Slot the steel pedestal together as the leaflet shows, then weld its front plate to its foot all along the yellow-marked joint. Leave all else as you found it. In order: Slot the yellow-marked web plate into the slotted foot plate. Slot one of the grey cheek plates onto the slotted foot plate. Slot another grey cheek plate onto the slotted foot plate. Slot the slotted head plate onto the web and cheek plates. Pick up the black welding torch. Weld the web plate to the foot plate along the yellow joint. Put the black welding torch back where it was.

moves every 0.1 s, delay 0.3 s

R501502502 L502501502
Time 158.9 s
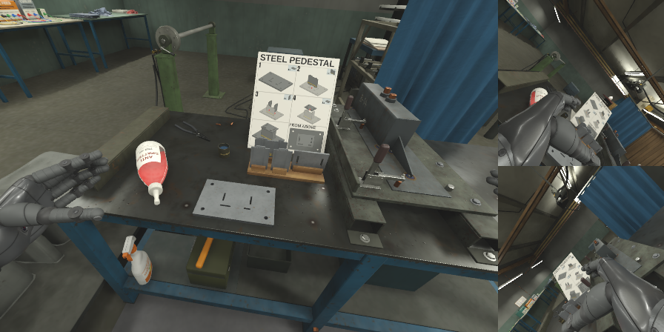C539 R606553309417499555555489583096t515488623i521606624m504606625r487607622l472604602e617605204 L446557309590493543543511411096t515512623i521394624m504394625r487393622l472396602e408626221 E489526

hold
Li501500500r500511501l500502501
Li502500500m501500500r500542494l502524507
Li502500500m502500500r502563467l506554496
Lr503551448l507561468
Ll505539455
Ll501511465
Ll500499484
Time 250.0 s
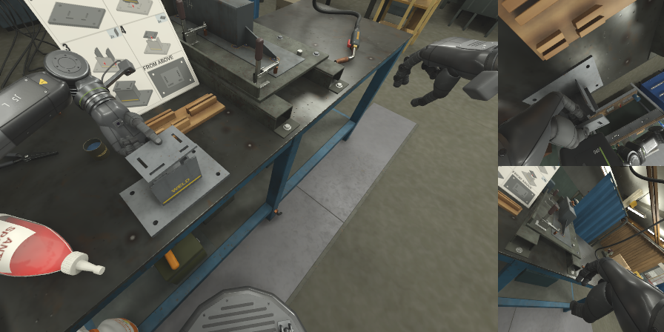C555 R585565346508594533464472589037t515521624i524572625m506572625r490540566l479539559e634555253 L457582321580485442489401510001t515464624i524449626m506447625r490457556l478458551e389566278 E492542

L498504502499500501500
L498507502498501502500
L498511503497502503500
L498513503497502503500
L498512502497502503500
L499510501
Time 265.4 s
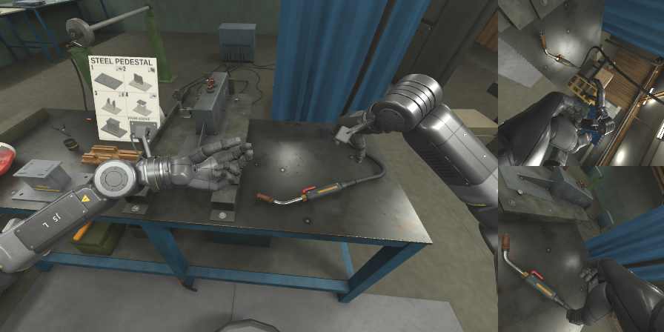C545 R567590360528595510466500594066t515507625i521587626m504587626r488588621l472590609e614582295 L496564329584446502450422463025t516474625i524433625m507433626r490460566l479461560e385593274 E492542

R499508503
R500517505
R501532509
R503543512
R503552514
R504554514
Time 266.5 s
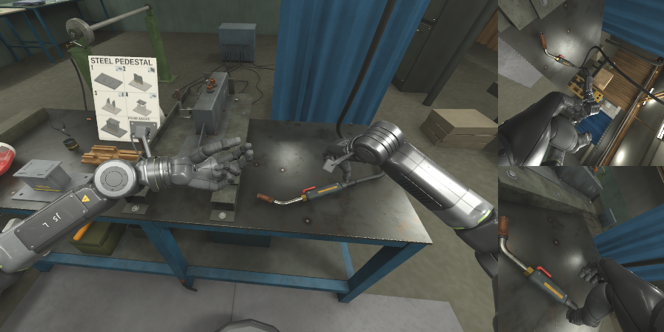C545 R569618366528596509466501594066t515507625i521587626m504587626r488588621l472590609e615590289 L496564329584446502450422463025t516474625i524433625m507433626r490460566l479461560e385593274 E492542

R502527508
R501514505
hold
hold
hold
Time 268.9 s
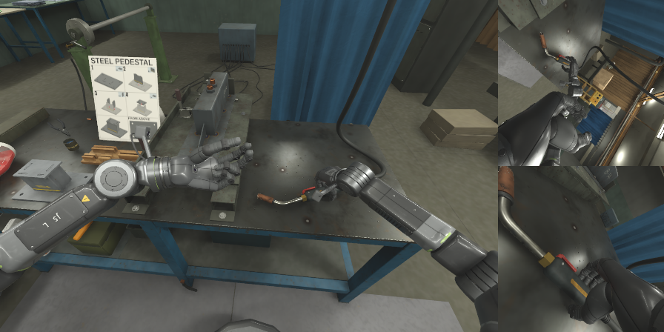C545 R571648371528595511465500594046t515515625i521577626m504574626r488575622l473577609e610602284 L496564329584446502450422463025t516474625i524433625m507433626r490460566l479461560e385593274 E492542

Rt500505500i500494500m500500499r500495500l500495500
Rt500501500i500494500r500495500l500495500
Ri500493499r499500500l500495500
Rt500503499i500497499m500499500r500499500
Rt501521495i500490497m500494499r500497499
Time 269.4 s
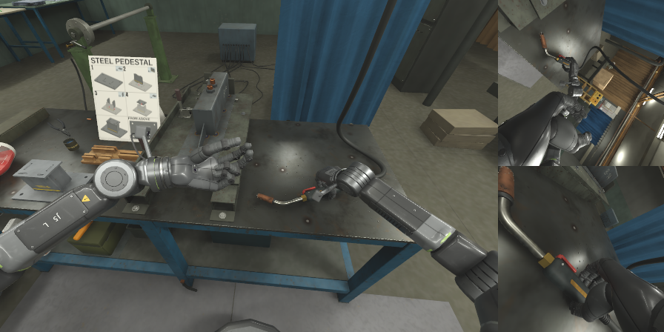C545 R571648371528595511465499594035t515520625i521570626m504570626r488569622l472569609e610602284 L496564329584446502450422463025t516474625i524433625m507433626r490460566l479461560e385593274 E492542

Rt503537487i499482494m500490497r501494498
Rt505546480i499475491m500487496r500493498
Rm500487495
Ri500474491
Rr501492498
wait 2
R500499502 L497504501t499502500i500498501m500498500
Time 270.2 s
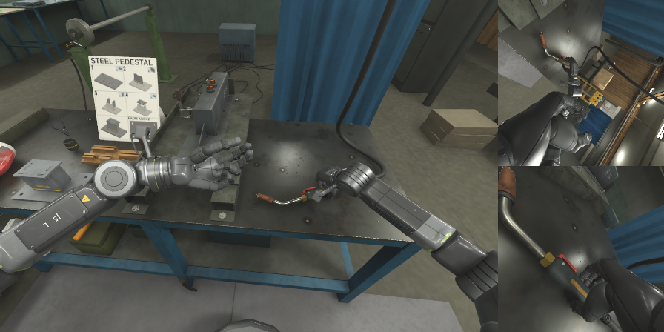C545 R571649371528595511465500594031t515523624i520569625m504569625r487569622l472565609e610602284 L496564329584446502450422463025t516474625i524433625m507433626r490460566l479461560e385593275 E492542

R500494501 L496507499t499508500i500492501m500492500
R499485501 L495512496t500513500i500487500m499487500
R499474501500501500500 L493516493t500517500i500484500m499484500
R498466495498503500500 L491522489t500515500i500485500m500485500
R498463486496505500500 L489526486i500490500
R498466474492508499500 L490528485t500505499
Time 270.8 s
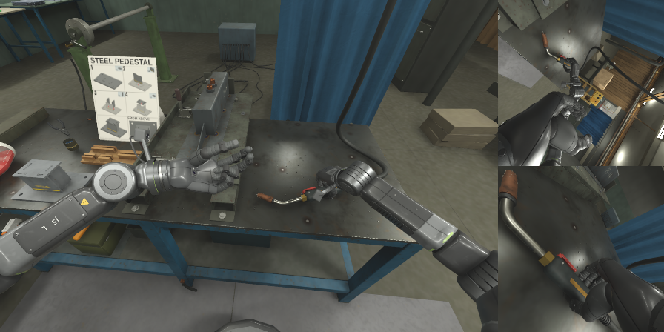C545 R571647370528596510465501594031t516523624i522569626m504569625r488568622l472565609e611601283 L496566328584446502450422463040t515480625i524426626m507425626r490460566l479461560e384594272 E492542

R498470465489511499500e519479492 L490528485500501500500
R496476457487513498500 L490529485
R494477454486515498500 L489529484
R491478453485516498500t502544480 L490529484
R488478454485516498500e507487502 L490529484500500499500
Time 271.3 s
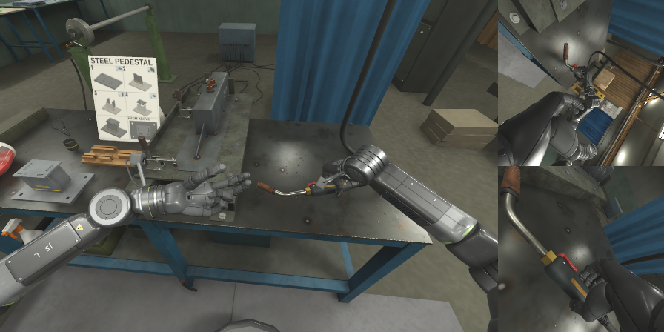C545 R570632360528596498474509596031t517523624i522569626m504569625r488568622l472565609e614595285 L492576321584446501450422463070t515495624i524411626m507411626r490460566l479461560e382599262 E492542

R485480456485515498500e507480507 L490529485
R483481458485515498500e508474511 L490529485
R479482460484515498500e507464517 L490529485
R475484462484515498500e506455521 L490529484
R473486465484516498500e503451522 L490528484
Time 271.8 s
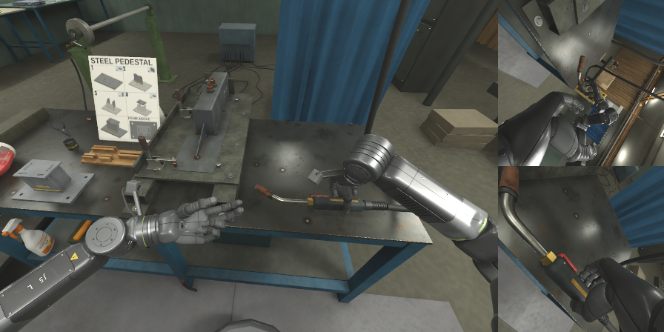C545 R566621336527592470498532595031t516523624i522569626m504569625r488569622l472565609e614591289 L488589312584445501449422463070t515496624i524410626m507411626r490460566l479461560e381605249 E492542

R470488466484516498500e498458522 L491529484
R467489469484516498500e489468523 L491529485
R463491472484516498500e484475524 L491528485
R460492475485516498500t505543481m501485494r501490497e479475525 L492524487
R457494477485516498500e477475525 L493521489
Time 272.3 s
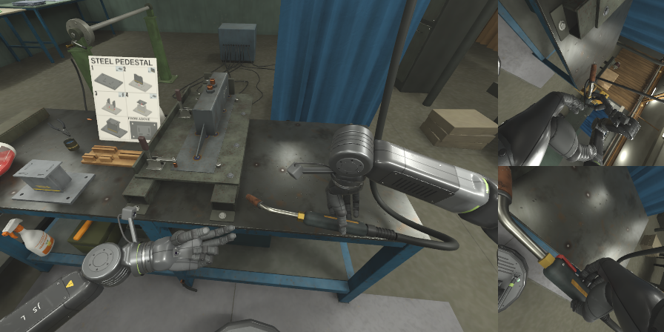C545 R555614316518580443521554582031t514524624i522569626m504570625r488570622l472565609e613574301 L484602304584445501450422463070t515496624i524410626m507411626r490460566l479461560e381608237 E492542

R455495480484516498500e474474524 L495515493
R454496483484516498500e473474522 L496510496500501500500
R457497487486515498500e474478518 L498506499
R463499490488513499500e478489513
R472499493491509499500e486496508
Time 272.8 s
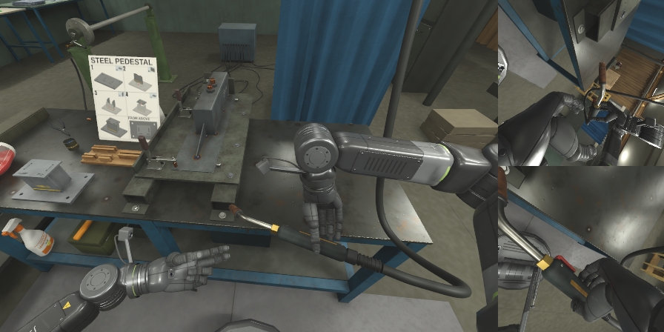C545 R536609302503563423540570559031t514523624i522568626m505570625r488570622l472565609e601563314 L481612298584445501450422463070t515496624i524410626m507411626r490460566l479461560e383609228 E492542

R482500496494506499500t507543480r500491497
R490499499
R496500501499502500500
hold
Rt506543481r500493498
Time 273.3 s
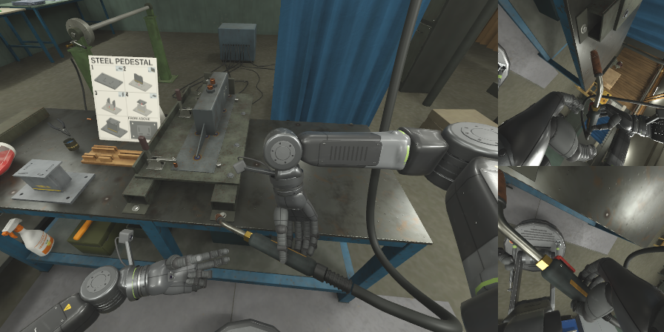C545 R520608296490549414550578538031t514523624i522568626m505570625r488570622l472565609e589560321 L481613297584445500449422463070t515496624i524410626m507411626r490460566l479461560e383609227 E492542

hold
hold
R498500502
R497500502 L500503501
R496500502500502499500
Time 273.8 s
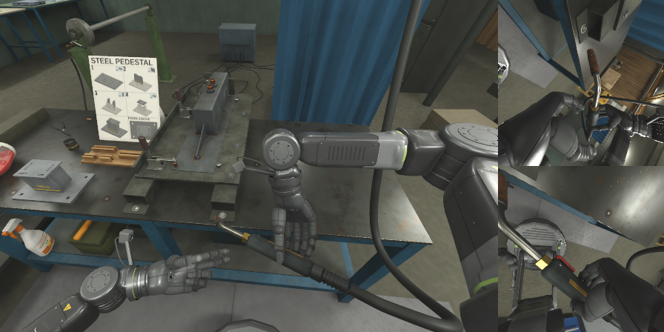C545 R519608296488549413550578537031t515524624i522569626m505570625r488570621l472565609e589560321 L481613297584445500449422463070t515496624i524410626m507411626r490460566l479461560e383609227 E492542

hold
L499502501
hold
hold
hold
